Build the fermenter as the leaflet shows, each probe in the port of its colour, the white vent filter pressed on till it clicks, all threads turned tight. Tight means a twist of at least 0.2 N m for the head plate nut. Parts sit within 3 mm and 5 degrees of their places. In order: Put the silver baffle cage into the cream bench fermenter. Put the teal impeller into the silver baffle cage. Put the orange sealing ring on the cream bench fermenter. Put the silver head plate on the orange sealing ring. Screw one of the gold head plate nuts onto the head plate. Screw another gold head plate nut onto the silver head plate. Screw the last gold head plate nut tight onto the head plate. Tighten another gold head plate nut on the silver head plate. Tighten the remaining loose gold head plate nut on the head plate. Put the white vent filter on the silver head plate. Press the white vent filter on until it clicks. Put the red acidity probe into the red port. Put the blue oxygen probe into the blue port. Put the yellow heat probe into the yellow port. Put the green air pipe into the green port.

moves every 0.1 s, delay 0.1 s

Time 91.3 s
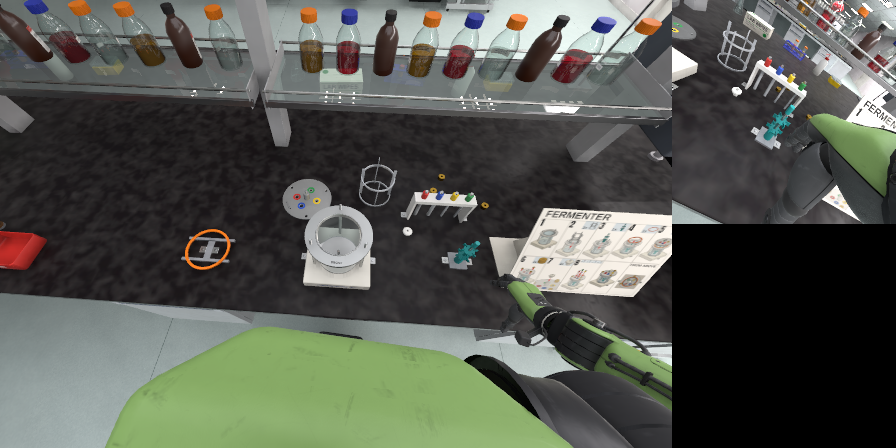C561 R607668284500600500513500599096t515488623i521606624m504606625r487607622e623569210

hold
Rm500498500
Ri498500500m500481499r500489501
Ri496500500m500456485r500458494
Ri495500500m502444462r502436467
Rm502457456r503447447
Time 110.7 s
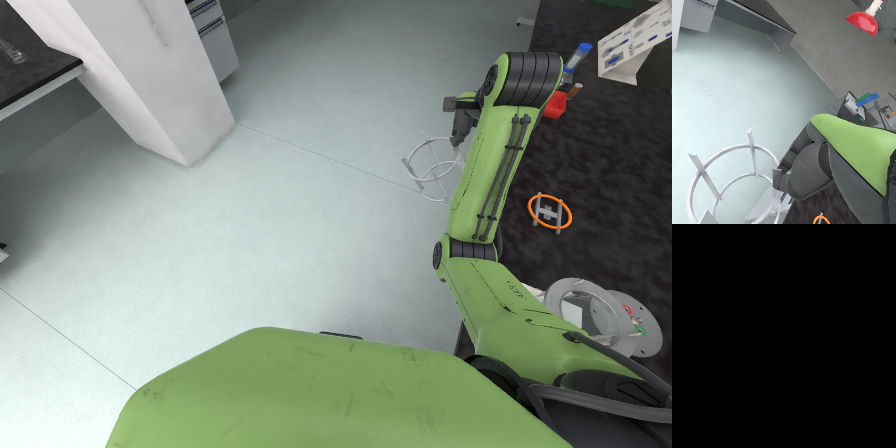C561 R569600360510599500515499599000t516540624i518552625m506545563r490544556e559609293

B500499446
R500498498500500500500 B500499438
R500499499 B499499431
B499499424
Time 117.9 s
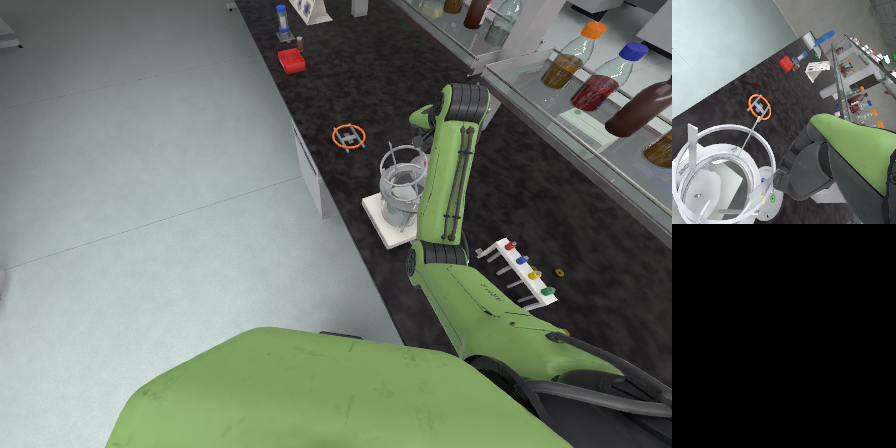C561 R559619376531595508467503594000t516540624i518552625m506545563r490544556e547612291

R519508507500502496500
R518509507
R518509507500501497500
R517510506500501497500
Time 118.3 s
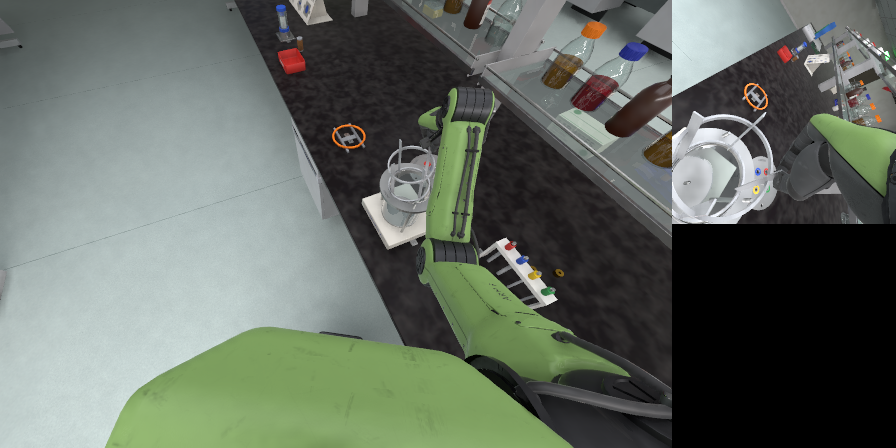C561 R567623379536593507469505595000t516540624i518552625m506545563r490544556e552611291

R516509505500502497500
R512508504
R507505503
hold
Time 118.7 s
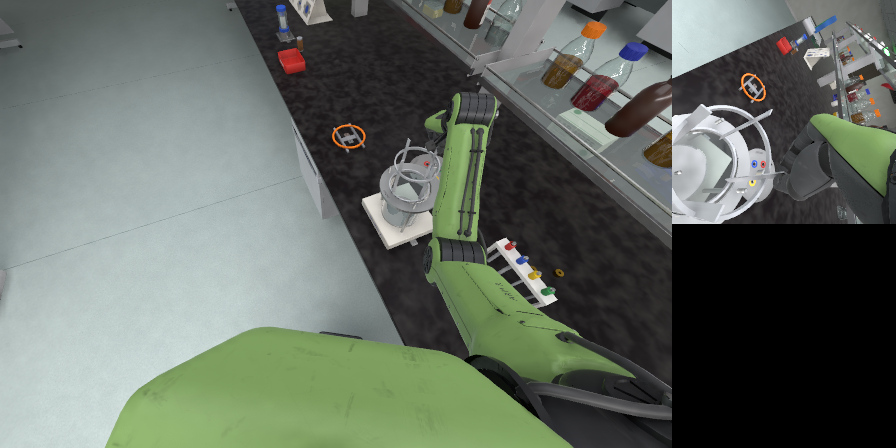C561 R572626381538592506471506596000t515540624i518552625m506545563r490544556e555611291

hold
hold
R502500500499502501500
R504501501499503501500
R505502501499503501500
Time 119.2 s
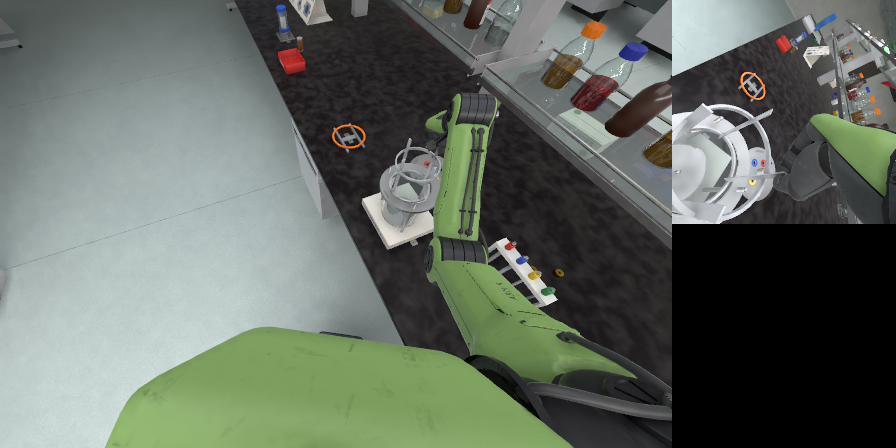C561 R573627381538592505472506596000t515540624i518552625m506545563r490544556e556611292

R505501502
R506500502500501499500
R507500502
R506502502
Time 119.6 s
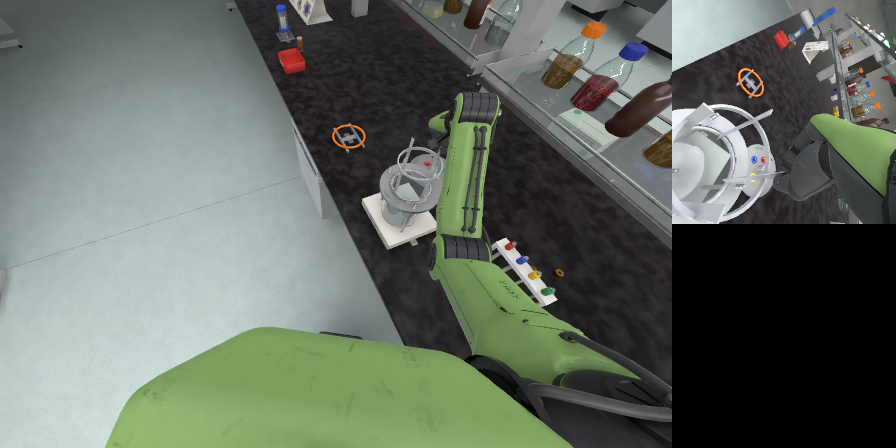C561 R575628382538592504475507596000t516540624i518552625m506545563r490544556e557610292

R503503501
R500505500
R498507498
R497510498
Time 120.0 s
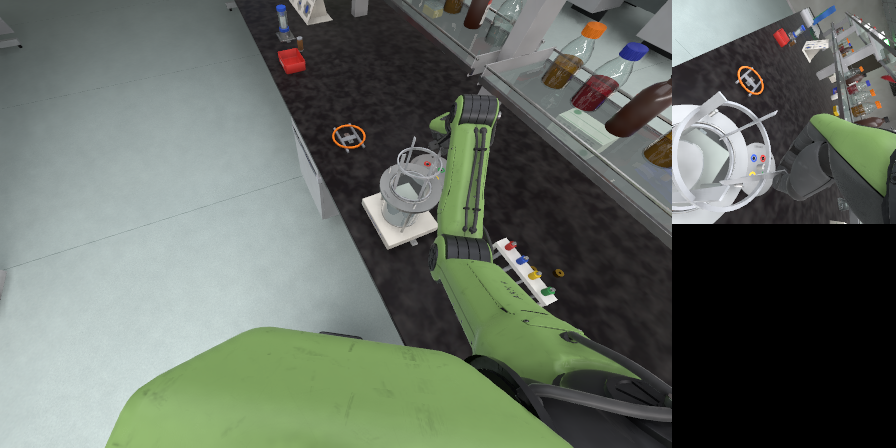C561 R576630382538592503475507597000t516540624i518552625m506545563r490544556e557610292

R497510498
R499507499
Ri501490496
hold
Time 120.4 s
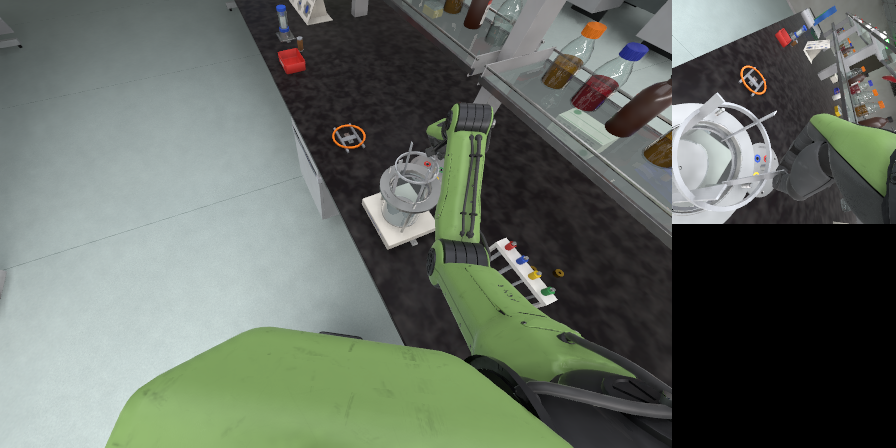C561 R575633382538592504474507596000t516540624i518552625m506545563r490544556e557611291

hold
R499509500
R499520500500500501500
R499529500
R499530501
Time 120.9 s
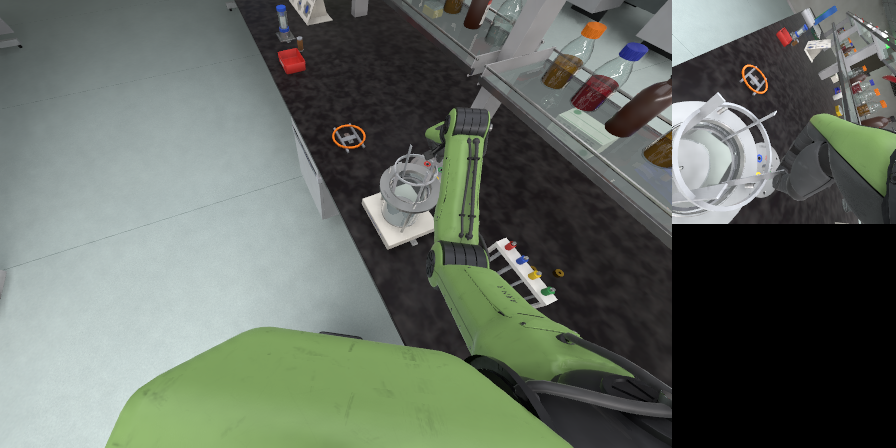C561 R575637382538593503475507596000t516540624i517552625m506545563r490544556e557612290

R497527499500500501500
R495523498
R495517498500500501500
R495516498
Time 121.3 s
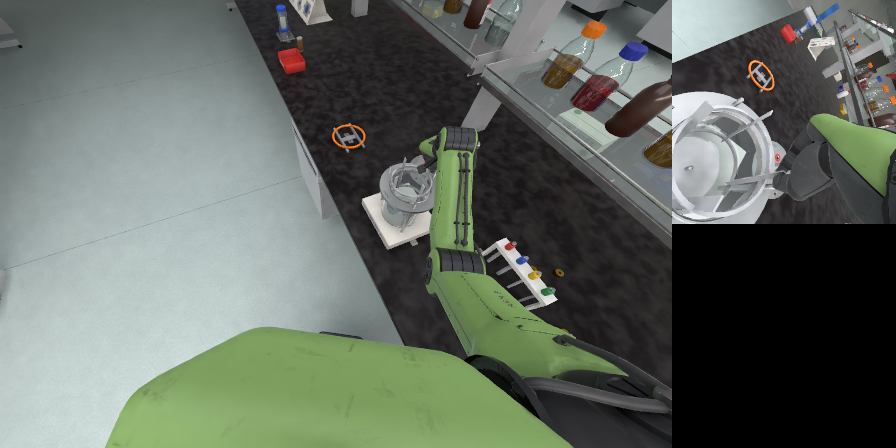C561 R574648382537593503475507597000t516540624i517552625m506545563r490544556e556615287

R496515498
R497515498
R499516499
R500516500
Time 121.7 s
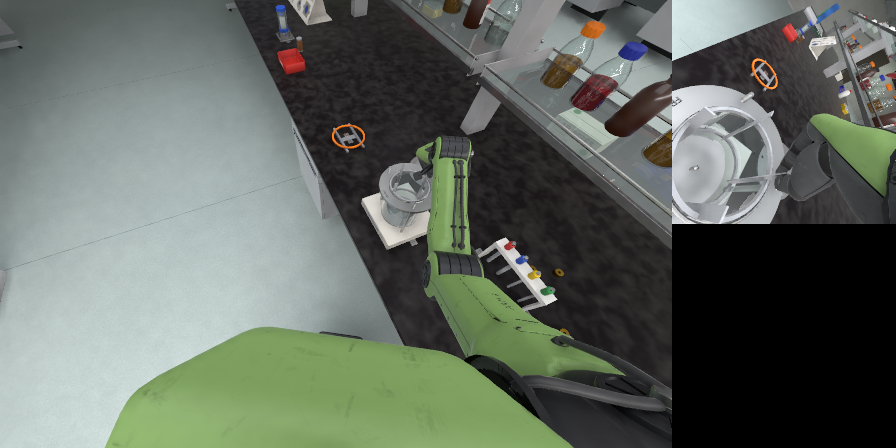C561 R573654382536593503474506596000t514540624i517552625m506545563r490544556e555616286

R500516500
R500516499t504511496
R500516499
R500521499
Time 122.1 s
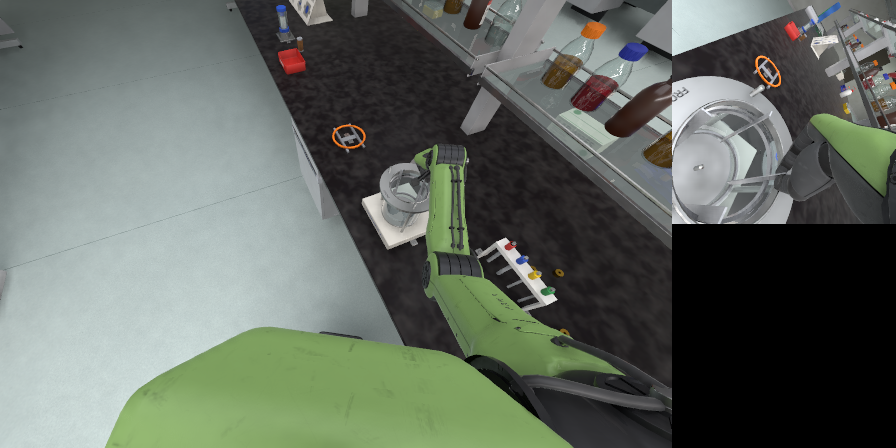C561 R574660382536593504475506597000t514540624i517552625m506545563r490544556e555616287

R501522500t503511497i501489496
hold
hold
hold
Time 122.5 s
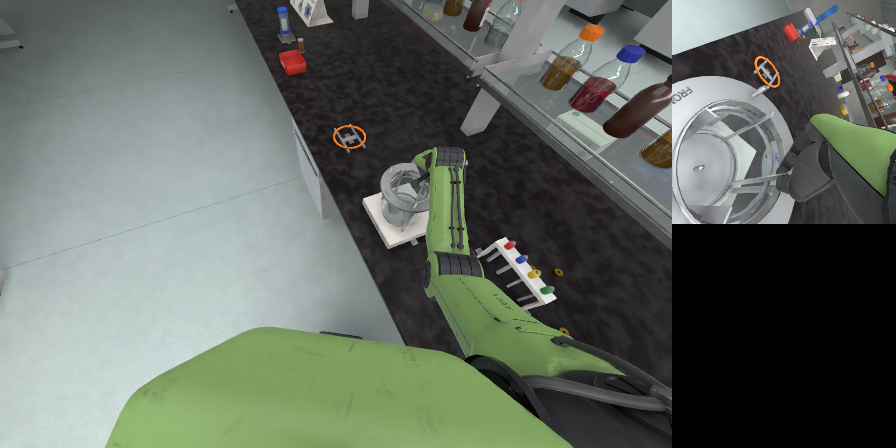C561 R575660384537593505475505597000t512541623i516553625m506545563r490544556e557616288

R502513501
R502505501
R501496502
R500487501
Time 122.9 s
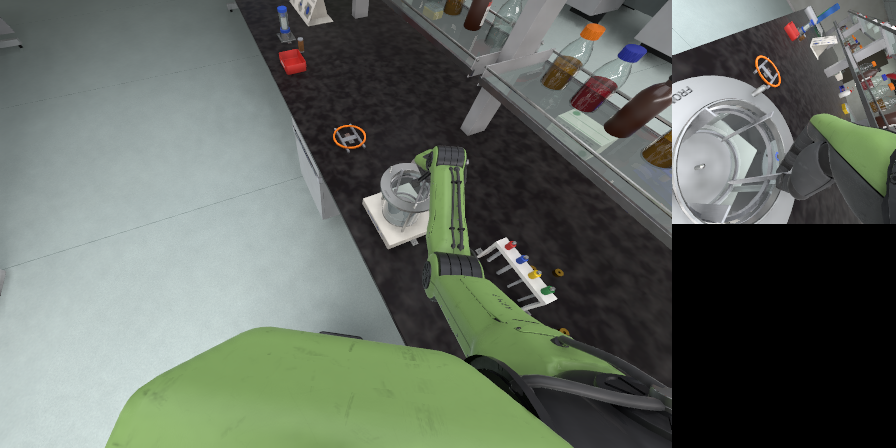C561 R575660382537593504475506597000t513541623i516553625m506545563r490544556e556616287

R500479500
R499476499
R496485498t502512495
R495495499500500501500
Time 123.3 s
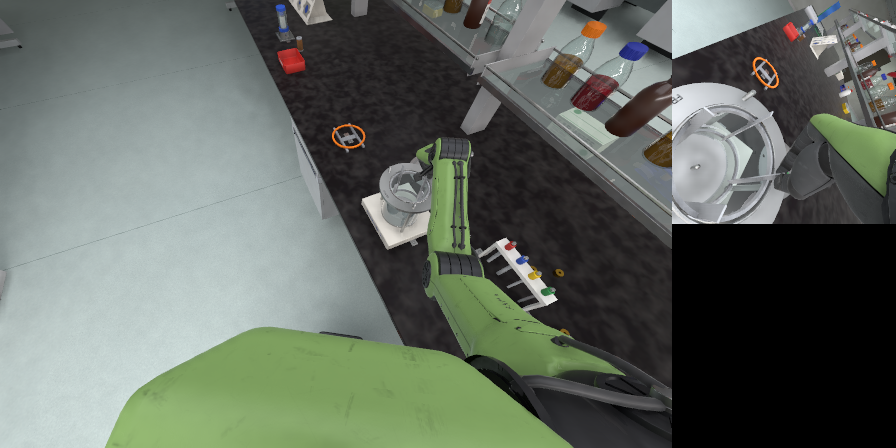C561 R574654381536593503475507597000t514540624i517552625m506545563r490544556e555616286

R497504500
R499510499
R501515499
R502516500500500499500
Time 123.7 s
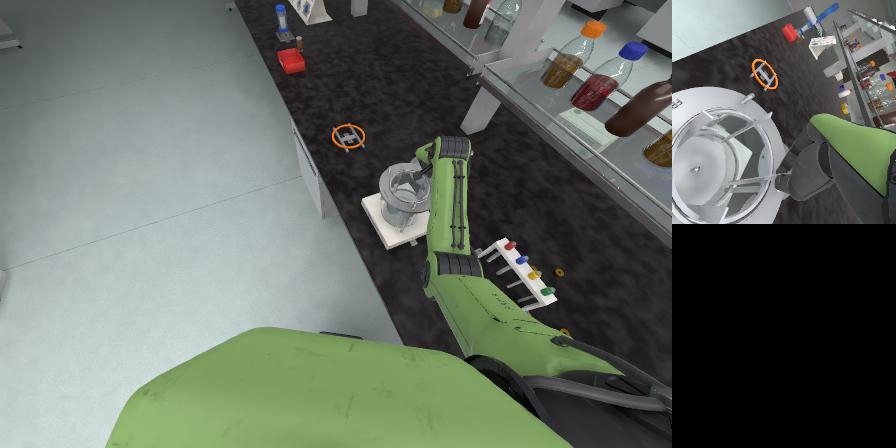C561 R573654381535593503475506597000t513541624i516553625m506545563r490544556e554616286

R502516500
R501516500
R501516500500500500500t501511496
R501517500
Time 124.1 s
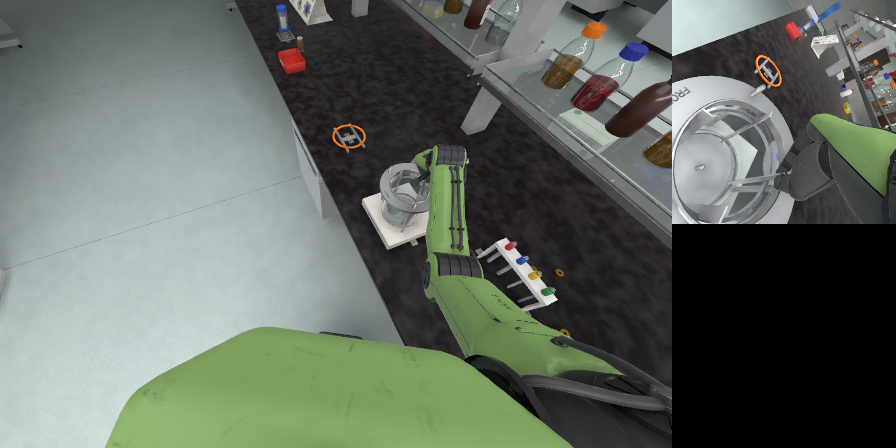C561 R574661382536593503475506597000t514541624i516553625m506545563r490544556e555616286

R500510500
hold
Rt499511496
hold
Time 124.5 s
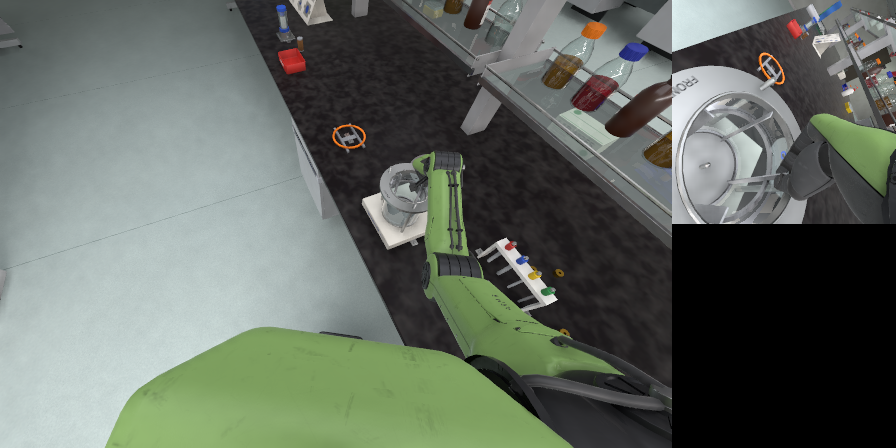C561 R574665382536593503475506597000t514541624i516553625m506545563r490544556e555616286

Rt499508497i501492497
Rt500503499i501497499
Rt500499500i500501500
R501501500t500498500i500502500
Rt500496500i499503500
Rt500495500i499504500
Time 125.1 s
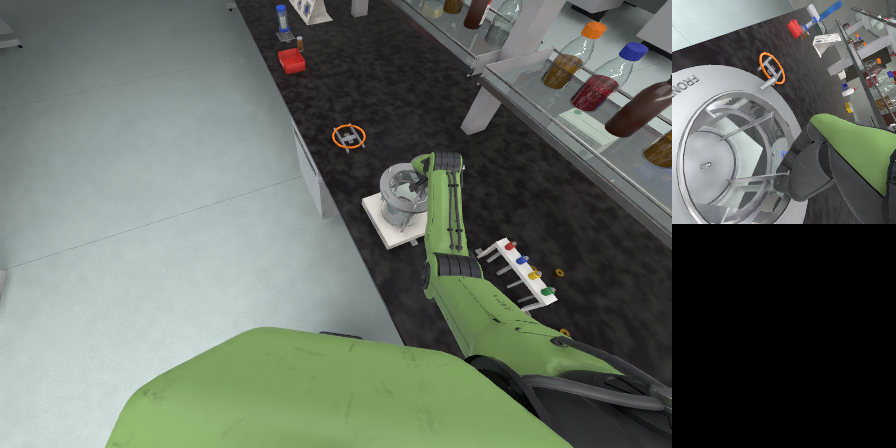C561 R574665382536593503475507597000t515539624i517555625m506545563r490544556e555616286

Ri499504500
Ri499505500
hold
Ri499505500
R500498501i499505501
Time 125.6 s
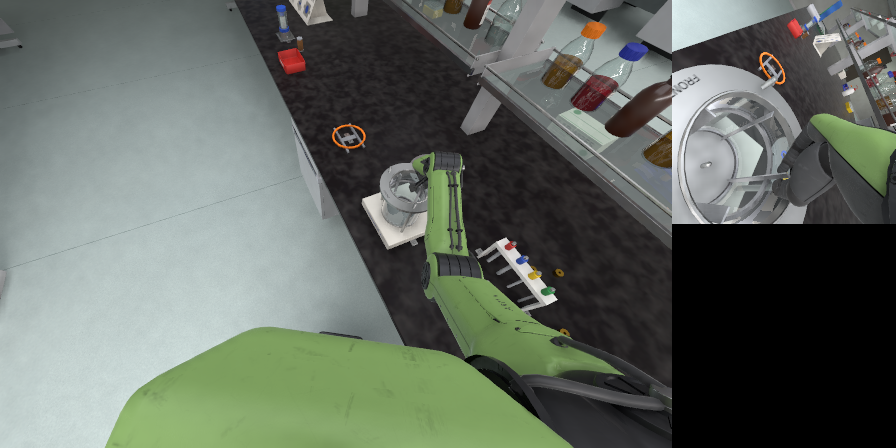C561 R574665382536593503475507597001t515535624i516557624m506545563r490544556e555616286

R499492500t500501500
R497484500500500501500
R496479499
R496475498
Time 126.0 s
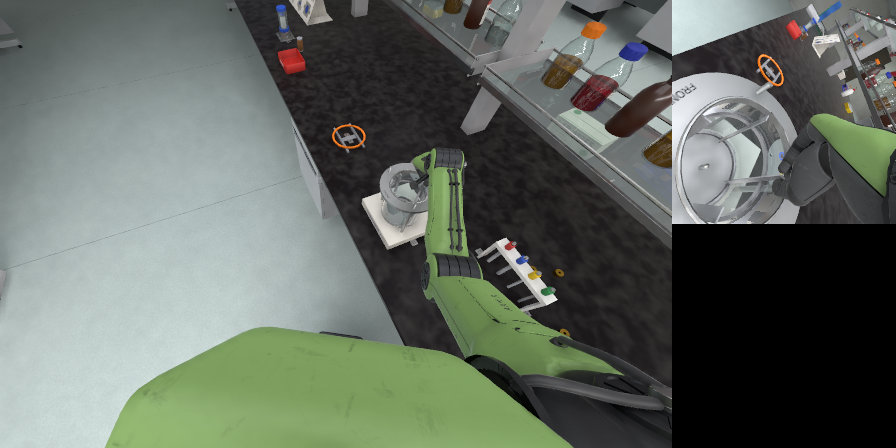C561 R573661381535593503475506597002t515535624i516561625m506545563r490544556e555616285

R495470498499500501500t500499500i500499500m500498503r500498504
R495464498i500499500m500499503r500497506
R495465498t500498501m500499507r500498507
R497472498m500500504r500499506
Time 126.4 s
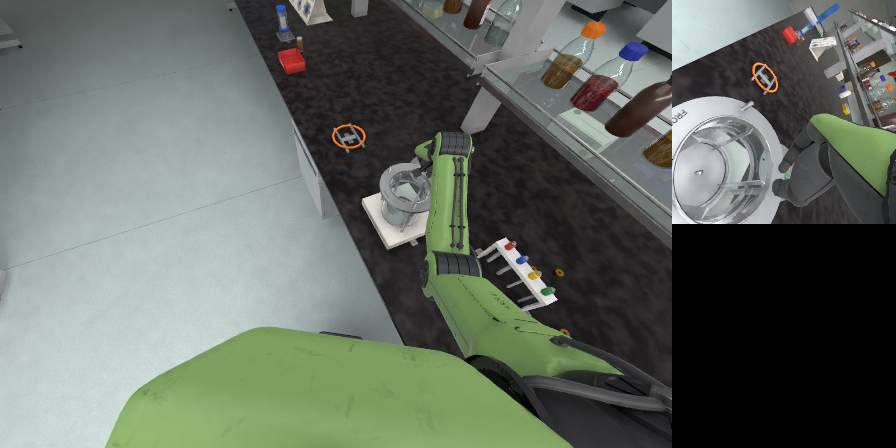C561 R571648381535594503475507596002t515535624i515561625m506544566r490541560e554616286

R498485499r500499504
Rm500500502r500499503
R500500500m500500502
Rm500500502r500500501
Rm500500502
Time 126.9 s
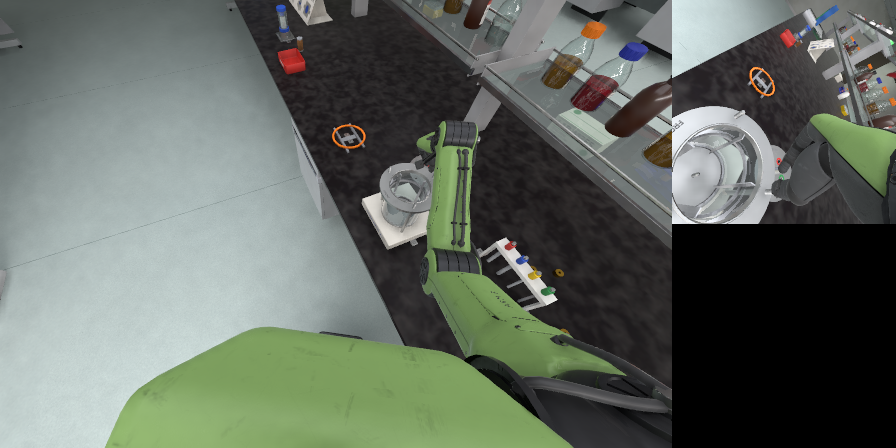C561 R571643380534594502474507596003t515533625i516560625m506543571r490540566e554615287

Rm500500502
R499500501m500500502
Rm500500502
hold
hold
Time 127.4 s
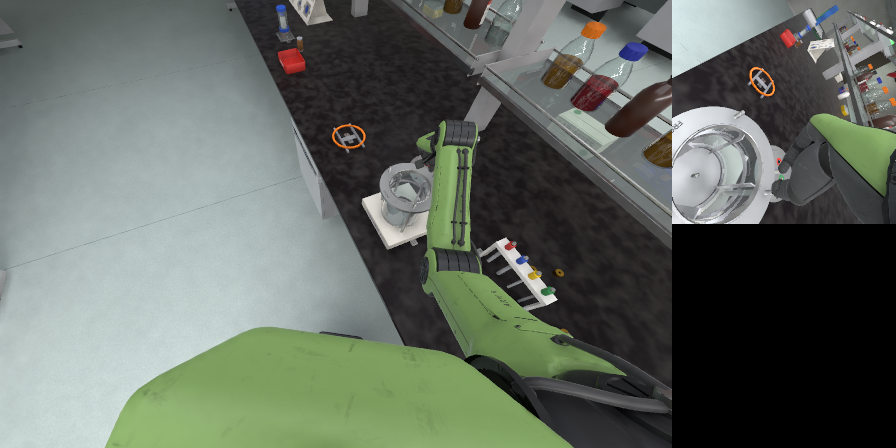C561 R571643380534594502474507596003t515533625i516560625m506543574r490540566e554615288

B499500499
B492500490
B478500475
R501499497 B462501456
R501496494501501500500 B449503441
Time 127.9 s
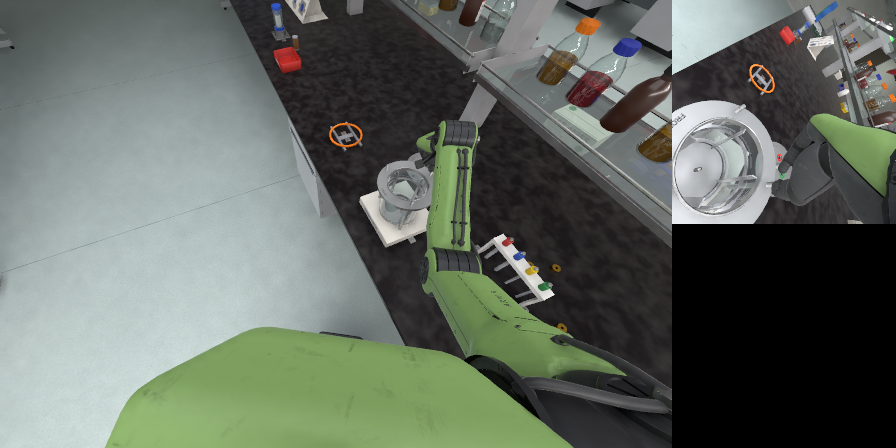C561 R571644380534594502474508596003t515533625i516560625m506543574r490540566e554614285

R501495492 B442504432
B441504432
B444503437
R498502504 B453503447
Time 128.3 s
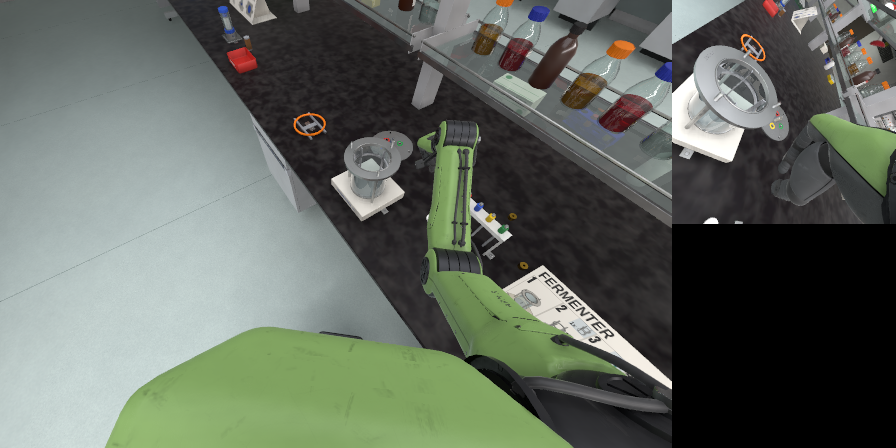C561 R571642381534594503475506597003t515534625i516560625m506543574r490540566e553615289

B466502462
R500501503 B483501481
R499502504 B495500493
R498503506 B501500492
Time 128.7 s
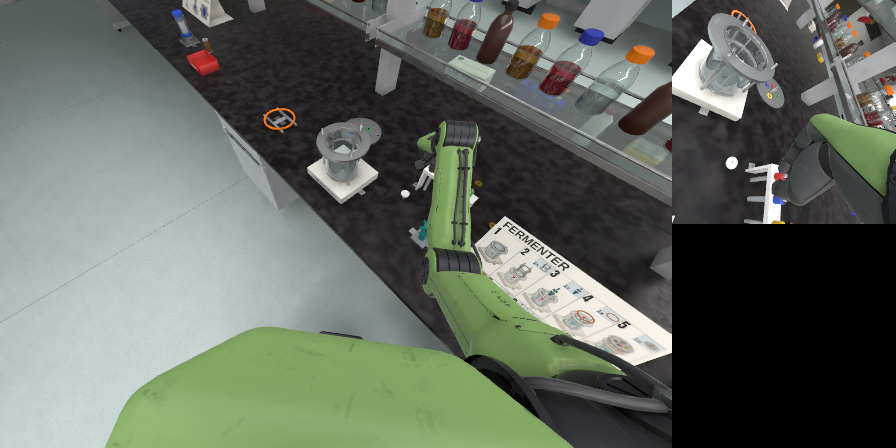C561 R571642381534594503475506597003t515533625i516560625m506543574r490540566e554615290

R499503505499500500500 B501500487
hold
hold
hold
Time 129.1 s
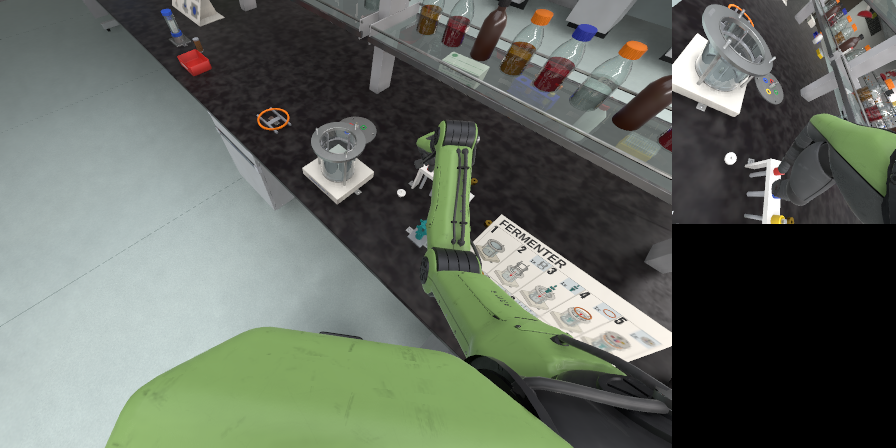C561 R570643380534594502475507597003t515534625i516560625m506543574r490540566e554614287

hold
hold
hold
hold
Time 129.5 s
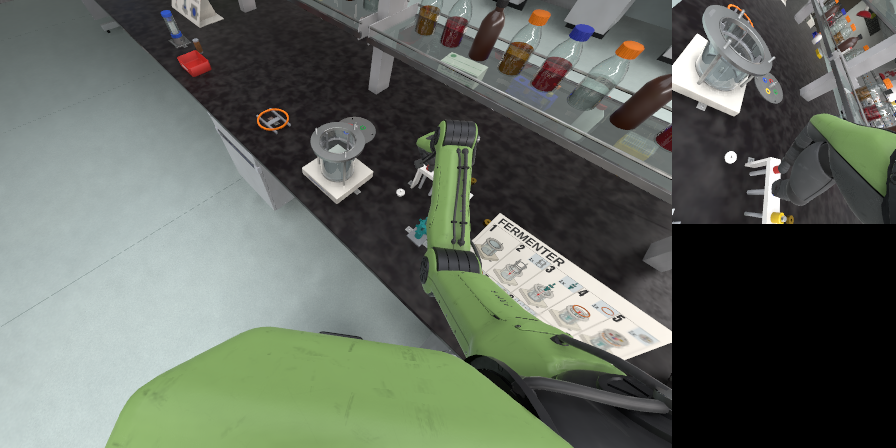C561 R571643380534594502475507597003t515534625i516560625m506543574r490540566e554614287

R501500497
R502505491501502500500t500491500i499509500
R505511483501504500500t500488500i499512500
R509518471502506501500
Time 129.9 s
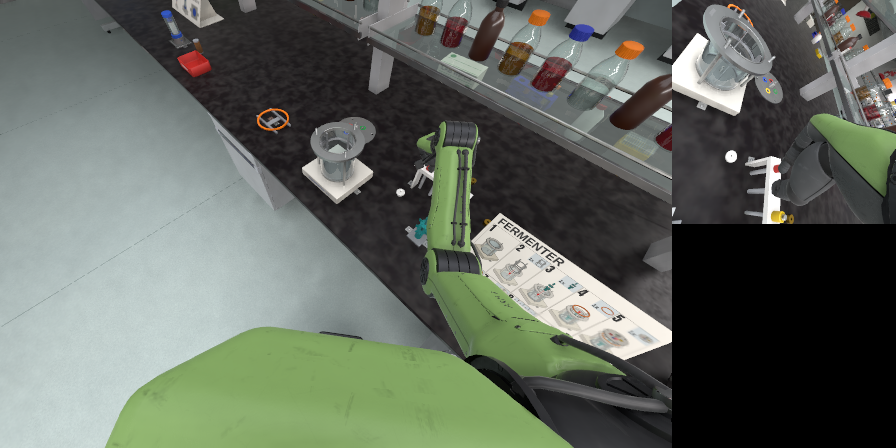C561 R571643379534594502476506597005t515532625i515561625m506543574r490540566e554615287

R512521462503507501500i500505500
R512523456503508501500
R511521457503508501500
R509518465502506501500
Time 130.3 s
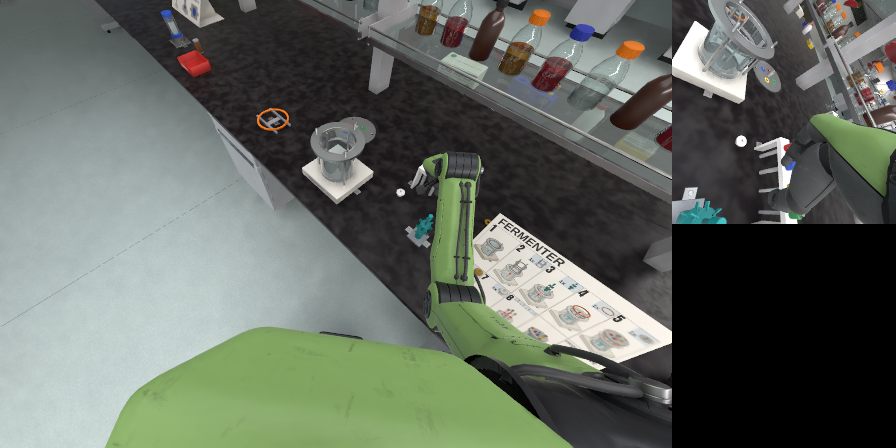C561 R575652365533594503485502599020t515522625i515572625m506543574r490540566e556625271

R507513474501504500500
R504507486501502500500
hold
hold
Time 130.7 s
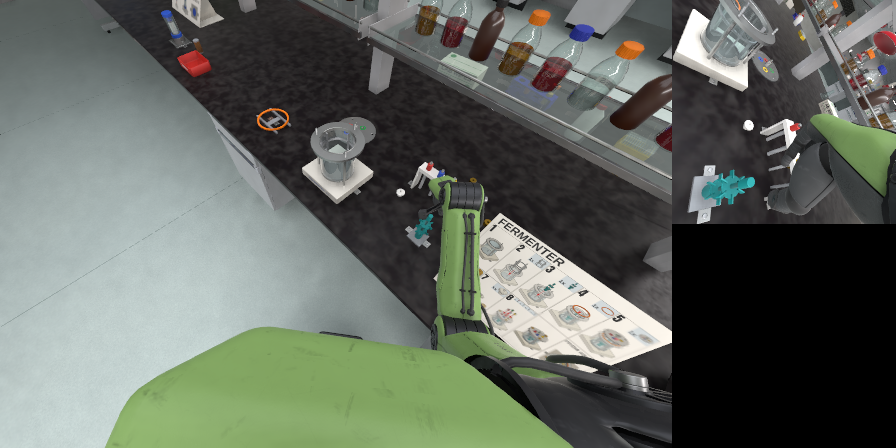C561 R577657354532595503492500600021t514522625i515572625m506543574r490540566e559629259

hold
R500509501499500500500
R500519502499499500500
R500525502
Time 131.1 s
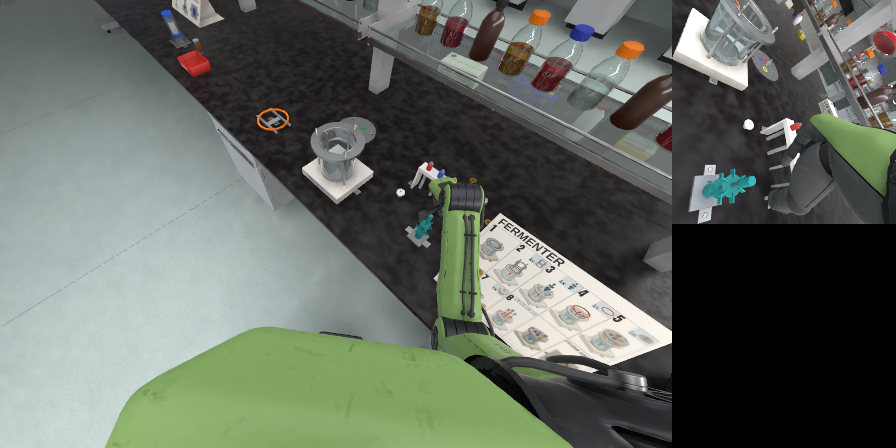C561 R578658354532595503492500600021t514522625i515572625m506543574r490540566e559629259

R500526502500499500500
R499525501500499500500
R499522500
R499518500
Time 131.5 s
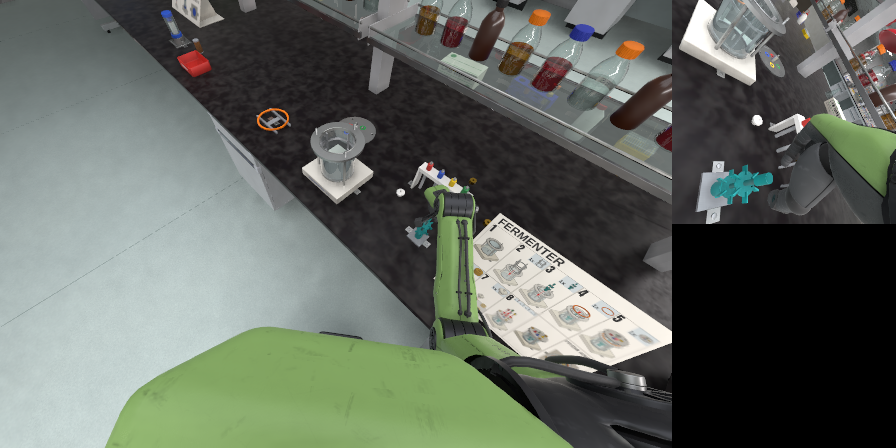C561 R578669355532595503490501600021t514522625i515572625m506543574r490540566e558630258

R500514500
R500508500
hold
hold
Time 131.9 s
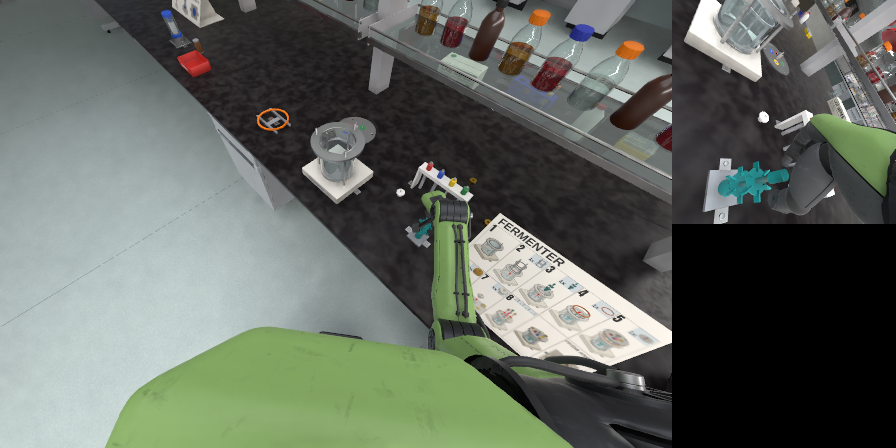C561 R578675355532595503490500599021t514522625i515572625m506543574r490540566e557630257

hold
Rt501506500i500495500
hold
Rt500506500i500495500
Rt500505500i500494500
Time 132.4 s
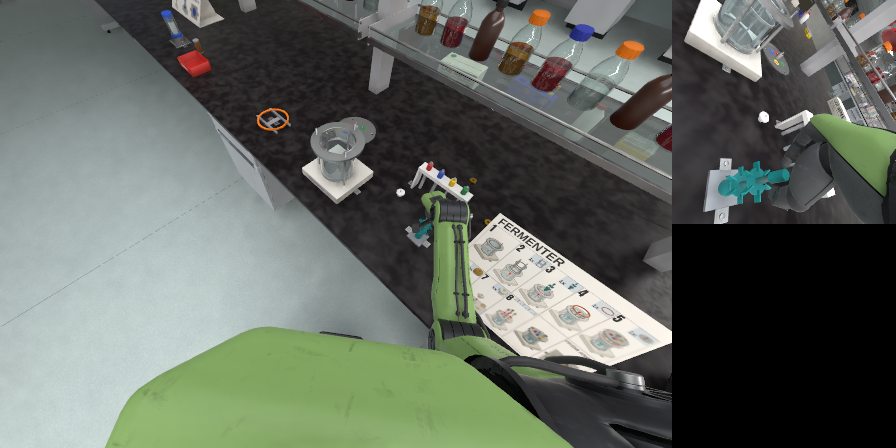C561 R578675355532595503490500599014t515526625i515568626m506543574r490540566e557630257

Rt500505500i500495500
Rt500505500i500494500
Rt500505500i501494500
Rt500505500i501494500
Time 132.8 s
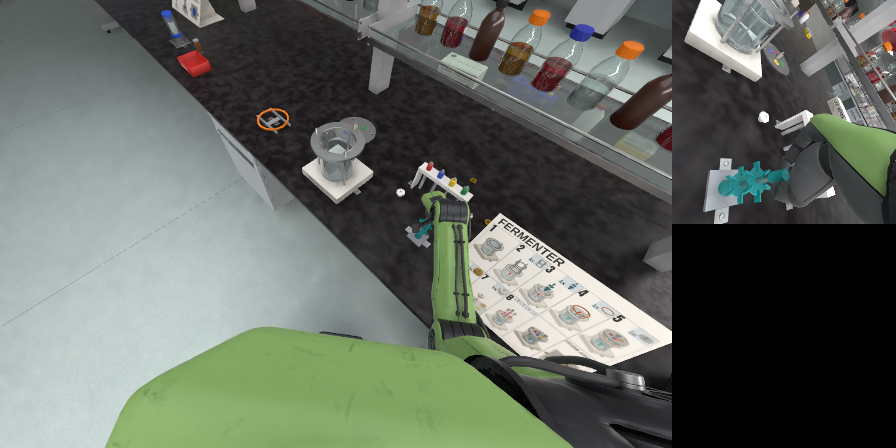C561 R578675355532595503490500599005t515532625i515562626m506543574r490540566e557630257

Rt500505500i501494500
Rt500502499i500498499
Rt501506498i501494498m500500499r500500499
Rt501511496i502489496m500500497r500500497
Rt501513495i502487495
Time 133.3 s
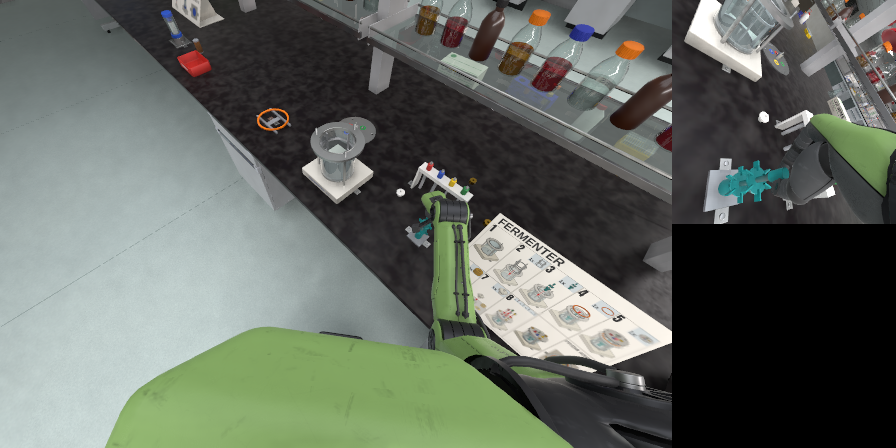C561 R578675355532595503490500599001t515535624i516558626m506543574r490540566e557630257

Rm500500497r500500497
Rt501513496i502487495m500500497r500500497
Rm500500497
R499496500t501514496m500500497r500500497
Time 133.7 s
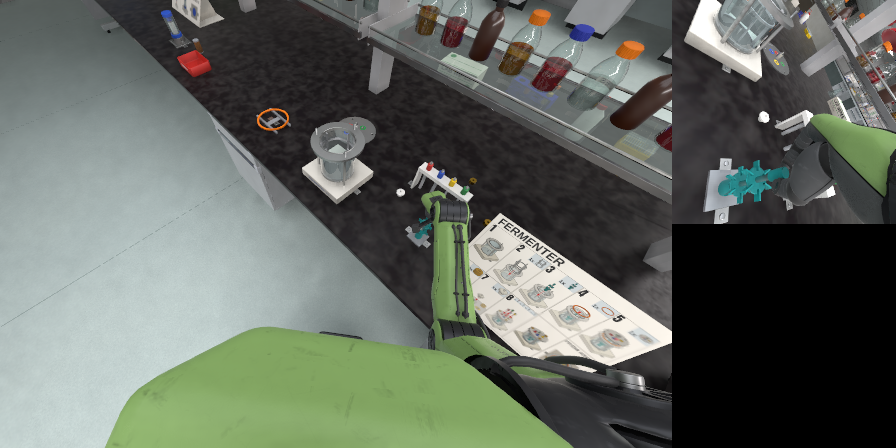C561 R578675355532595503490500599000t515535624i516557625m507544570r490540561e557630257

R498490500500499500500i502487495m500500497r500501497
R498483500m500500497
R499476500500500500500m500500497r500501498
R500473500500501500500
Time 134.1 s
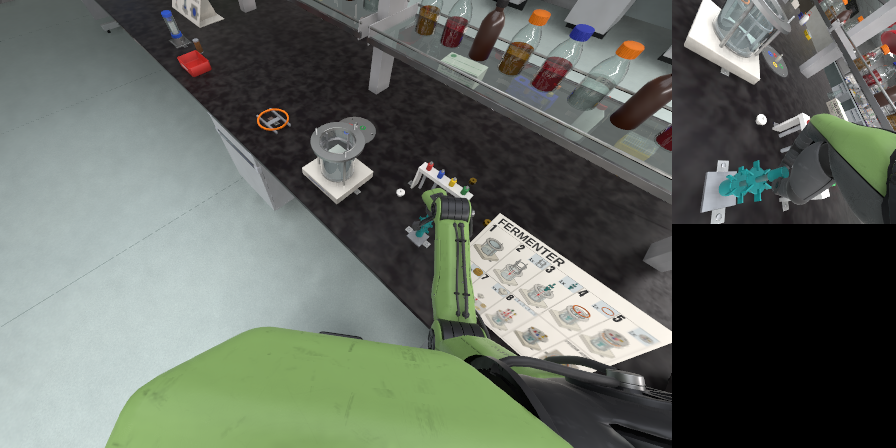C561 R577670355532595503489500599000t515536624i516557625m507544566r490541558e557630257

R500474500m500501497r500501498
R500481500500501500500
R500490500
hold
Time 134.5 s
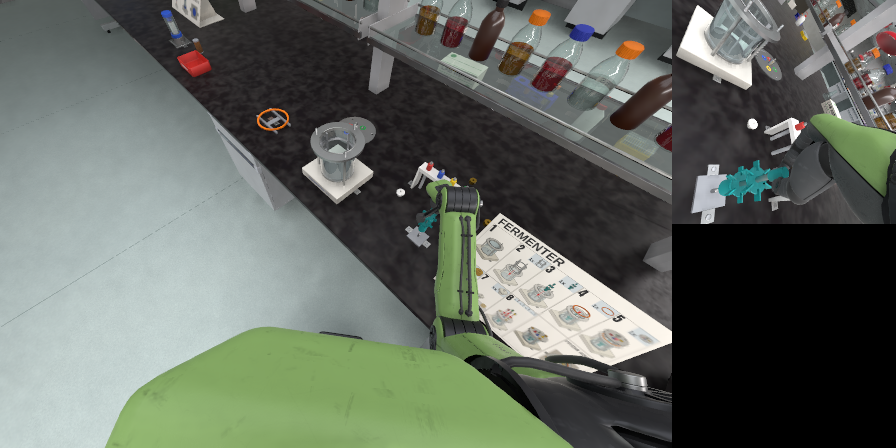C561 R577661355532595503491500600000t515536624i516557625m507545563r490542556e558629259

hold
R502490502500502501500
R505480503500504502500
R509467505500507502500
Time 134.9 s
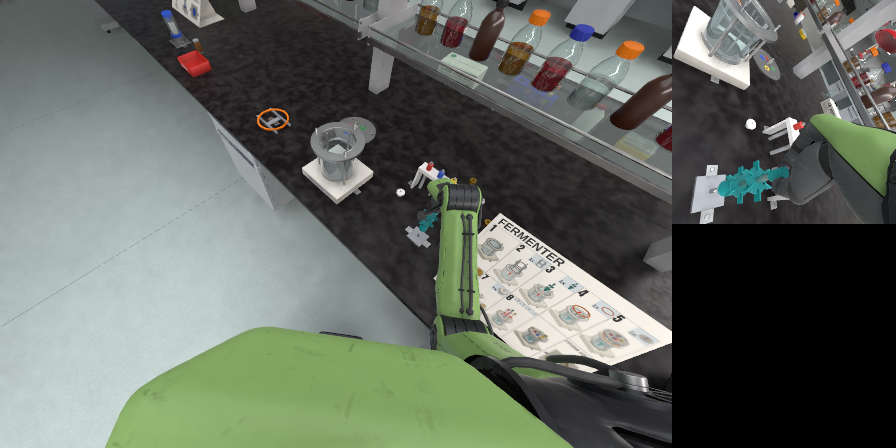C561 R578658355532595502492500600000t515536624i516557625m507545563r490542556e558629259

R512459504499508502500
R515450504500509502500
R516447503500509501500
R518446502500510501500
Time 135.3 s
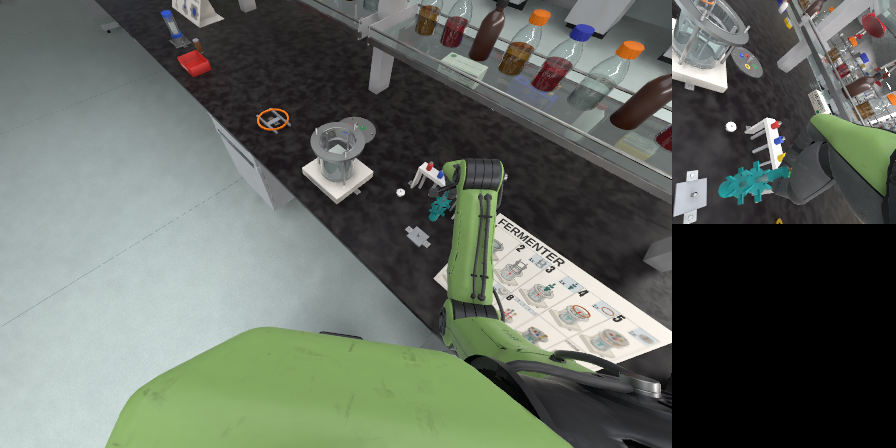C561 R583641356529596499504500600000t515536624i516557625m507545563r490542556e563626266

R519447500499510500500
R520450498499509500500
R518454497500509500500
R516464496500508500500
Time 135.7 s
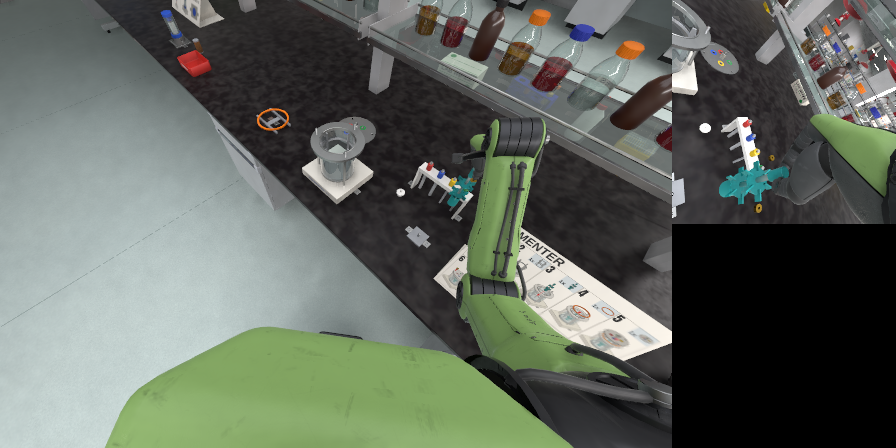C561 R590620356528596495517500599000t515536624i516557625m507545563r490542556e570618276

R513475496500506500500
R508487498
R503495499
hold
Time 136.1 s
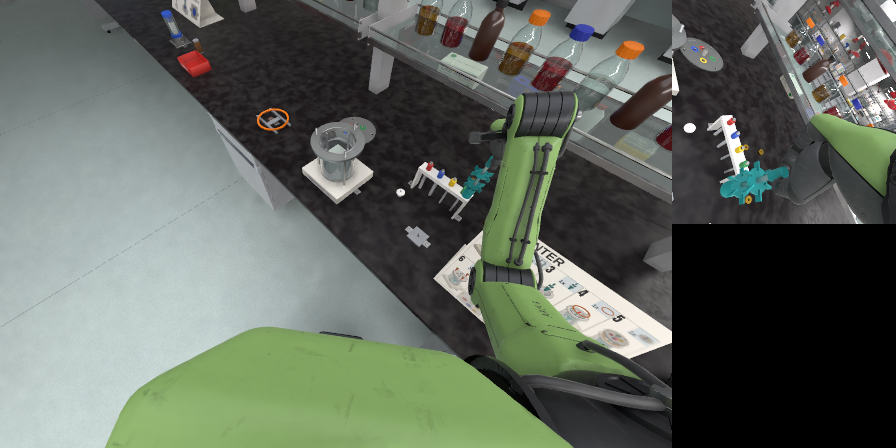C561 R594611355528596493524500597000t515536624i516557625m507545563r490542556e575613281

R500500500500500500500
B501500501
B507500509
B519500525
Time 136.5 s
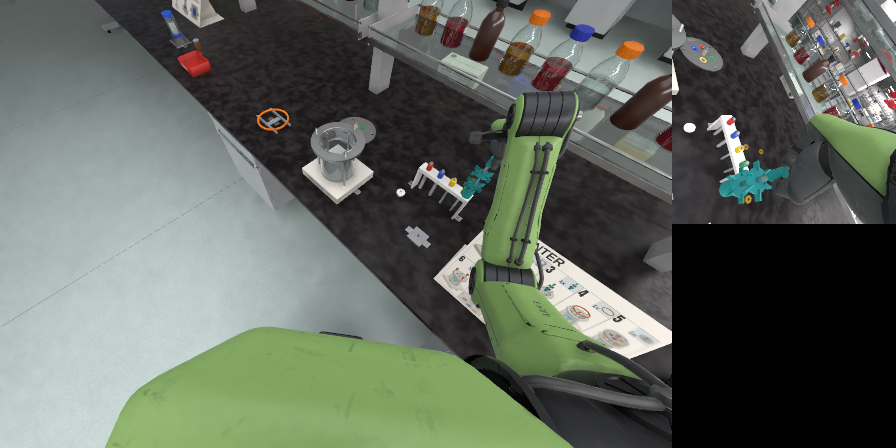C561 R595611355528596493524500597000t515536624i516557625m507545563r490542556e575613281

B534501543
R498502507 B545502558
B552503567
B555504570
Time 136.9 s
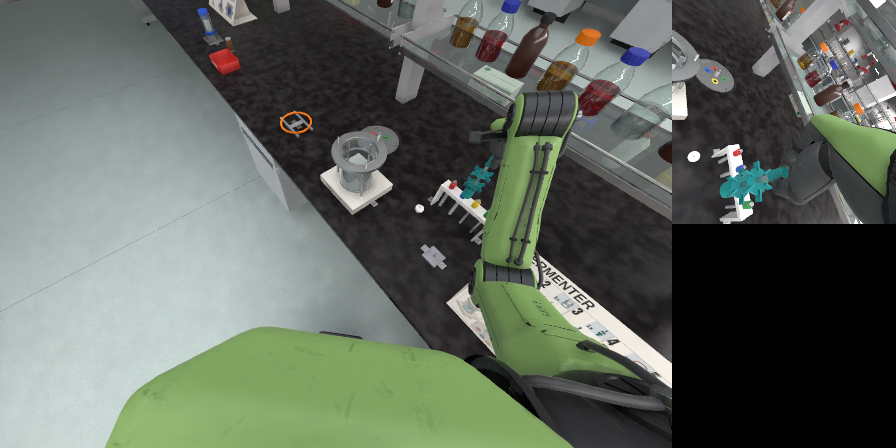C561 R594611356527596493524500597000t515536624i516557625m507545563r490542556e576613277

B554503567
B548503559
B538502547
B524501531
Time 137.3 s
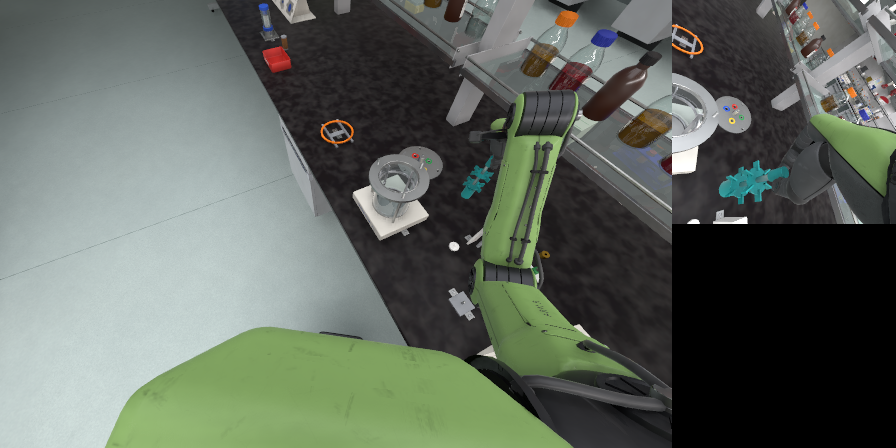C561 R594611355528596493524501597000t515536624i516557625m507545563r490542556e576613277

R500498496 B510500513
B502500512
B499500525
B499500544
